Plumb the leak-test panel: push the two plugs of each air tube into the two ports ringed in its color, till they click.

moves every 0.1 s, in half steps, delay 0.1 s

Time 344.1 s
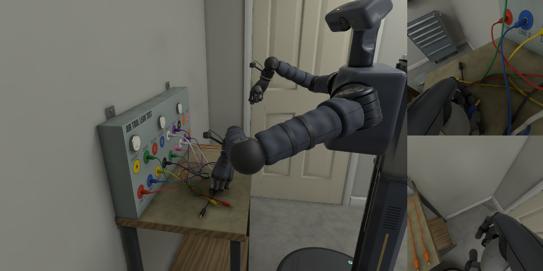C521 R564579576486585450460542582011t517528606i517566608m506543574r490540566l478539560e653560599 L502628449474596507526500597002t518466604i519441606m506457572r490460564l479461558e524568394

L500494500500504500500t503480490i504517491m500500497r500500497l501500498
L500488500500508500500i503517491m500500497l501499498
L500478500499510501500t503485493i502515493m500500497r500500497l501499498
L500470500499512501500t501493497i502508497m500500497r500499497l500500498
L500476500500508500500t500497498i501504498m500500497l500500498
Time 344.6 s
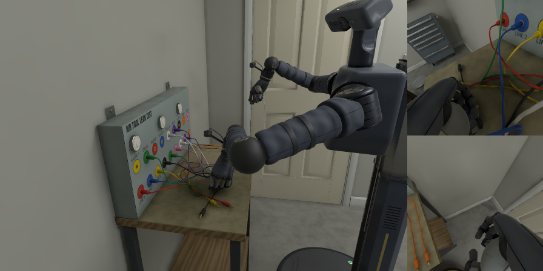C521 R564579576486585450460542582011t517528606i517566608m506543574r490540566l478539560e653560599 L502625449474596508532500595000t519461604i519446605m506456567r490460560l479460555e523565392

Lt500496497i501507497m500500497r500499497l500500498
Lt500493496i499508496l500499498
Li500508497m500499498r500499498l500499498
Lt500491496
Li502508496m500499499r500499499l500499499
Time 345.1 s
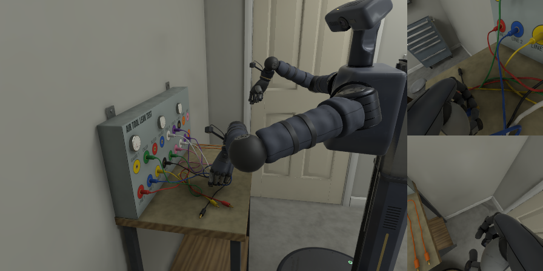C521 R564579576486585450460542582011t517528606i517566608m506543574r490540566l478539560e653560599 L502623449474596509534500594000t518462605i519447607m506456563r490459557l478459552e523565392

Lr500498499
hold
hold
L500498500
hold
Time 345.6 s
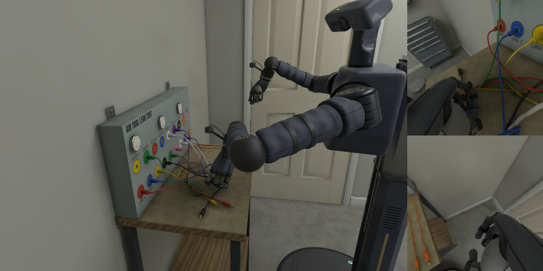C521 R564579576486585450460542582011t517528606i517566608m506543574r490540566l478539560e653560599 L502623449474596509534500594000t518462605i523447607m506455562r490457556l478458551e523565392

hold
hold
hold
hold
hold
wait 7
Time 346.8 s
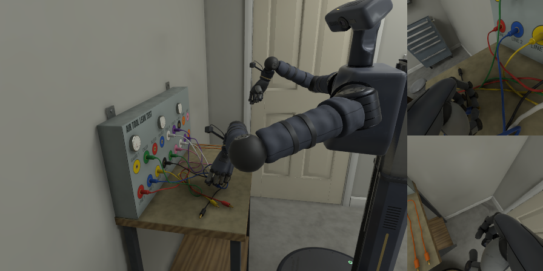C521 R564579576486585450460542582011t517528606i517566608m506543574r490540566l478539560e653560599 L502622449474596509534500594000t518462606i523447607m506455562r490457556l478458551e523565392

hold
hold
hold
hold
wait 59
L511498503500514500500
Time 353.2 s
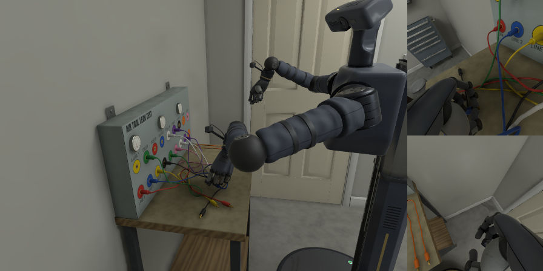C521 R564579576486585450460542582011t517528606i517566608m506543574r490540566l478539560e653560599 L502622449474596509534500594000t517462606i523447607m506455562r490457556l478458551e523565392

L524496504500528500500
L534496505500540497500
L538496509500552497500e507484470
L540494514499558499500e505478472
L538496515499558499500e507478470
